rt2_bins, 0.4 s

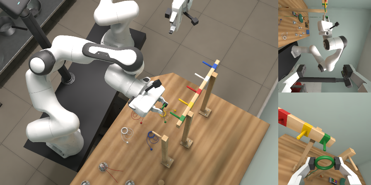R 537 -127 1262, 98 -17 -13, -8 -85 51, 38. L 421 270 1256, 0 -100 0, 3 0 100, 80. Camera 710 -537 2485, -22 33 -92, 91 40 -7

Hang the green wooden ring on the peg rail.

0 139 126 127 128 128 128 255 128 128 128 128 128 128 0
